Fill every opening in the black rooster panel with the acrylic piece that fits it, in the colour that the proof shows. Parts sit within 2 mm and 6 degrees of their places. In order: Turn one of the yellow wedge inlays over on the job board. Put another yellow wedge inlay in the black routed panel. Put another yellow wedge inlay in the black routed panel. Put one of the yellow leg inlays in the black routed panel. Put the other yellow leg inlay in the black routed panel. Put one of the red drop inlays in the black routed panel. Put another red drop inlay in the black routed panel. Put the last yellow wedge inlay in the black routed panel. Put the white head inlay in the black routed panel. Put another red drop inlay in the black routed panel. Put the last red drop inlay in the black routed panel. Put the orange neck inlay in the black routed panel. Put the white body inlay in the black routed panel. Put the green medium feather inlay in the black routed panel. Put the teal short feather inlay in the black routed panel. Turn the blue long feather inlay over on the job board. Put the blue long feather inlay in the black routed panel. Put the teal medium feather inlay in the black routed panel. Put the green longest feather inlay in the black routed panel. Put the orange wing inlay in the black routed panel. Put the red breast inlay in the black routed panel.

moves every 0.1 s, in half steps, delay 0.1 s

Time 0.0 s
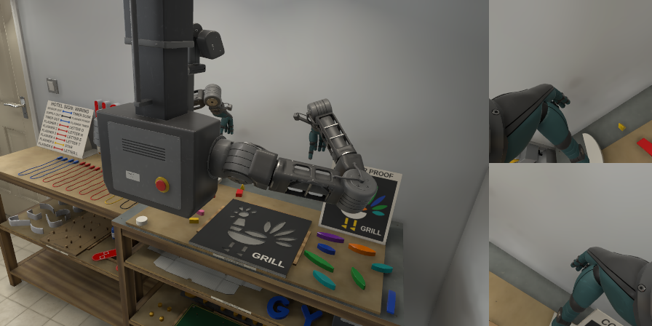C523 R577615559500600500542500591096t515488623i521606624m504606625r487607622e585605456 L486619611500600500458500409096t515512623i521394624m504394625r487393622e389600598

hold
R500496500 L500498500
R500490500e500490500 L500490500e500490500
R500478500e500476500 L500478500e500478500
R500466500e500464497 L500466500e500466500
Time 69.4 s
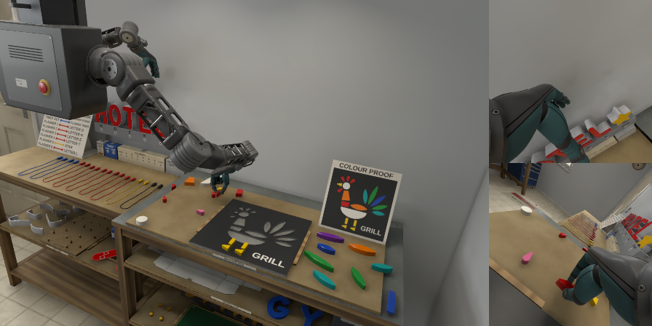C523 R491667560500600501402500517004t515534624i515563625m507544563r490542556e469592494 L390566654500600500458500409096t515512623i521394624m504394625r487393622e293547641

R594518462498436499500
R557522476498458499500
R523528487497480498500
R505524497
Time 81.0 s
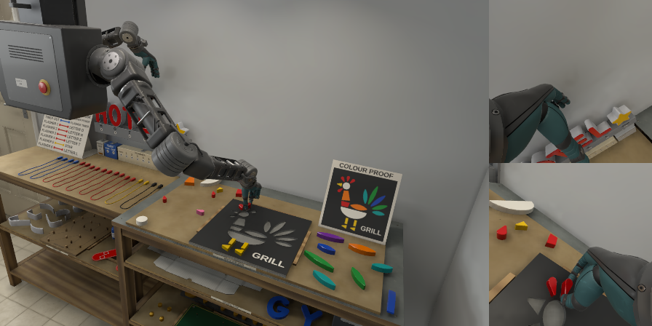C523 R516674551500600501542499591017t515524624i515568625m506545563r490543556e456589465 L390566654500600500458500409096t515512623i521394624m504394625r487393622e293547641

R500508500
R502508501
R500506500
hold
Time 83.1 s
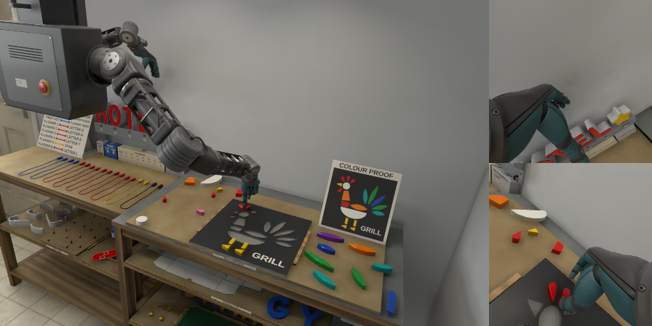C523 R512668555500600501514499599025t515519624i515575625m506543573r490540566e462585468 L390566654500600500458500409096t515512623i521394624m504394625r487393622e293547641

R458498551502400501500
R455498554502394501500
R455498554502394501500
R455498554501392498500
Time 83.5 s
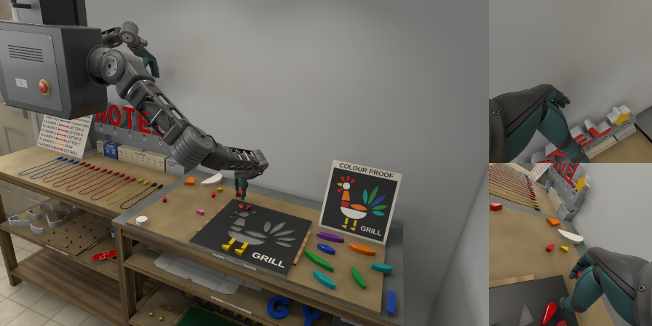C523 R503668565499600501446499584025t515519624i515575625m506543574r490540566e469589486 L390566654500600500458500409096t515512623i521394624m504394625r487393622e293547641

R455498551501394498500
R454498553500394500500
R455498551498394499500
R456496552498394499500
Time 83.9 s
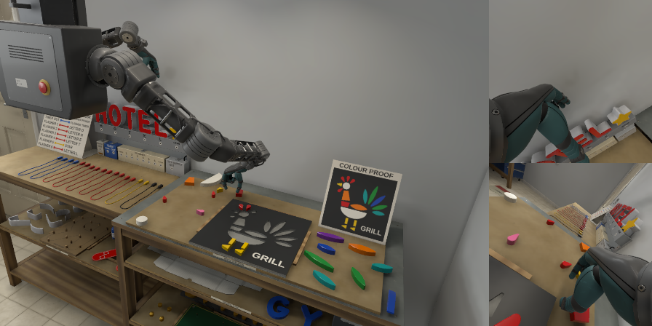C523 R495668576499600501403499525025t515519624i515575625m506543574r490540566e471591509 L390566654500600500458500409096t515512623i521394624m504394625r487393622e293547641

R455496551498394499500
R456498549498396499500
R461504543498408499500
R469508537500424500500
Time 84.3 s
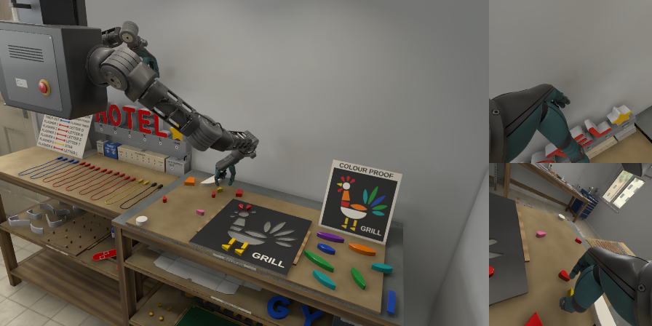C523 R486668586500600500412499453025t515519624i515575625m506543574r490540566e468590530 L390566654500600500458500409096t515512623i521394624m504394625r487393622e293547641

R480514522500450500500
R490518513501474498500
R496520502501490498500
R499516502
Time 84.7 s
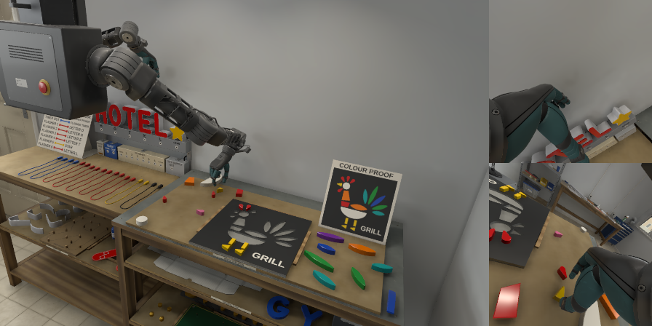C523 R482671590500600500431500428025t515519624i515575625m506543574r490540566e465590537 L390566654500600500458500409096t515512623i521394624m504394625r487393622e293547641

R500512500
hold
R500504500
R500502500
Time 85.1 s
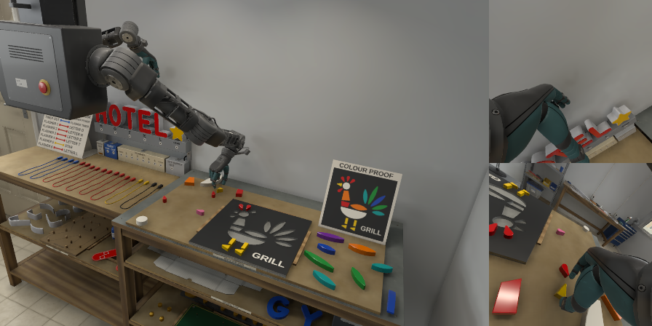C523 R482673590500600500431500428025t515519624i515575625m506543574r490540566e465591538 L390566654500600500458500409096t515512623i521394624m504394625r487393622e293547641

hold
hold
hold
R500508500t500503500i500498500
R503516500497502500500t501512498i501489498m500500498r500500498
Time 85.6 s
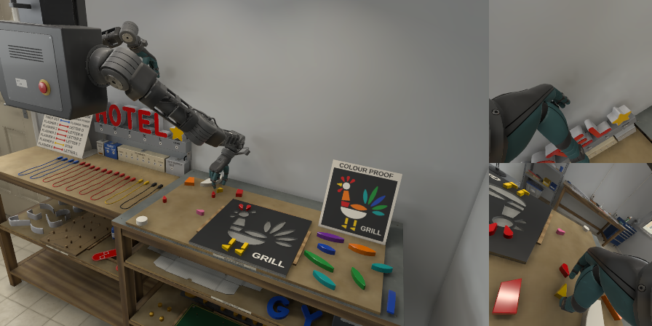C523 R482674590500600500431500428025t515519624i515574625m506543574r490540566e465591538 L390566654500600500458500409096t515512623i521394624m504394625r487393622e293547641

R500518500t500505499i500495499m500501500r501500500
R500516500500500500500t501513498i502488498m500500498r500500498
R500514500t499495501i499505501m500500501r500500501
R500510500
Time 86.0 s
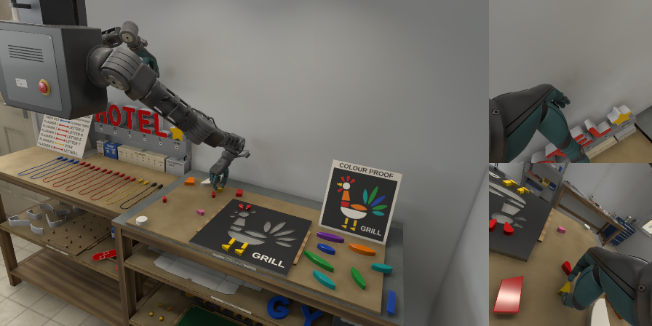C523 R482677590500600500430499428012t515528623i516566624m506543573r490540565e463591541 L390566654500600500458500409096t515512623i521394624m504394625r487393622e293547641

Rt500492501i499507501
R500502500
Rt500499500i500501500
Ri500499500
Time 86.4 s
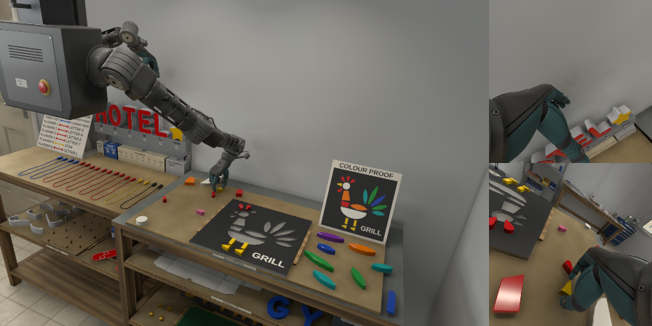C523 R482678590500600500431500428022t515521624i515573625m506543574r490540566e462591541 L390566654500600500458500409096t515512623i521394624m504394625r487393622e293547641

Rt500505500i500496500
hold
Rt500504500i500496500
Rt500504500i500496500
Ri500496500
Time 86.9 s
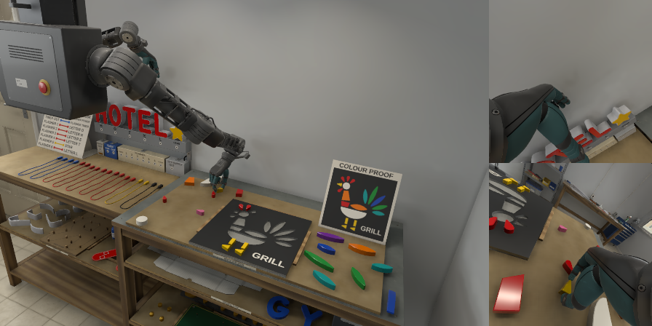C523 R482678590500600500431500428016t515526624i515569625m506543574r490540566e462591541 L390566654500600500458500409096t515512623i521394624m504394625r487393622e293547641

Rt500504500i500496500
Rt500502499i500497499
Rt501506498i501493498m500500498r500500498
Rt500508498i501491498m500500497r500500497
Rt501508498i501492498m500500497r500500497
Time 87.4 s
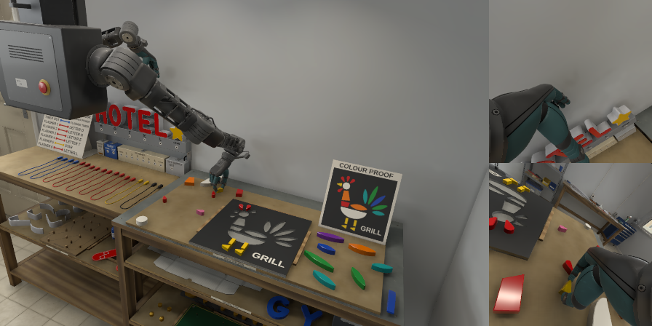C523 R482678590500600500431500428013t515527624i515566625m507543572r490540564e462591541 L390566654500600500458500409096t515512623i521394624m504394625r487393622e293547641

R500498500t501508498m500500497r500500497
R500488500t501509498m500500497r500500497
R502476497500502500500m500500497r500500497
R508462483500514500500m500500497r500501497
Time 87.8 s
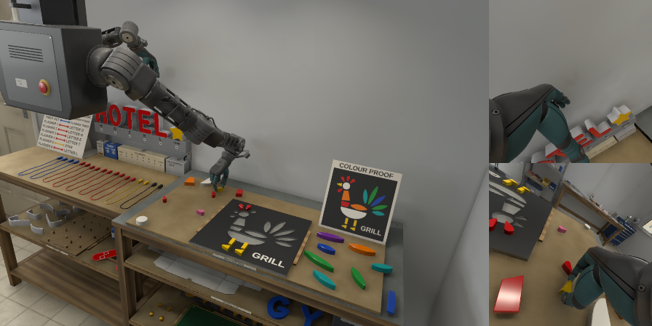C523 R482676590500600500430500428012t515528624i515566625m507543568r490540560e464591539 L390566654500600500458500409096t515512623i521394624m504394625r487393622e293547641

R515454461499530502500
R531458425499556502500m500500497r500501498e546492386
R543468397500578500500
R551484380500590500500m500501498r500501498
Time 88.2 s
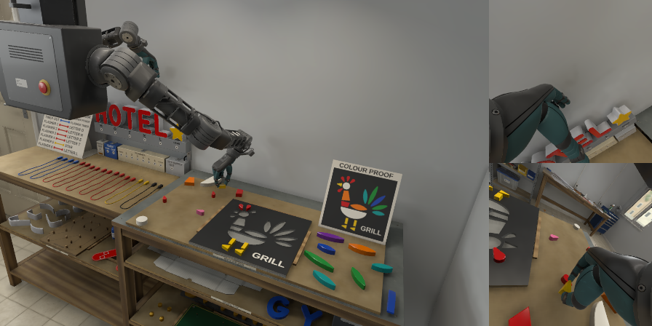C523 R488667577500600499410500457012t515528624i515566625m507543565r490542557e472590518 L390566654500600500458500409096t515512623i521394624m504394625r487393622e293547641

R551496380502594501500
R551508383502594501500
R551514387500588500500m500501499r500501499
R541520412500568500500
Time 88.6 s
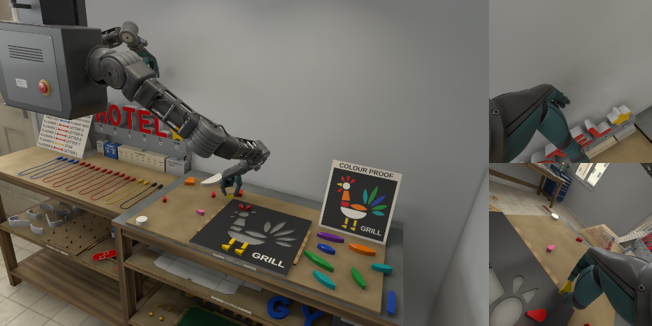C523 R498667553500600500402500520013t515528624i515566625m507545564r490543556e474583489 L390566654500600500458500409096t515512623i521394624m504394625r487393622e293547641

R527526440500546500500
R512526471500524500500
R501524488
R499516502
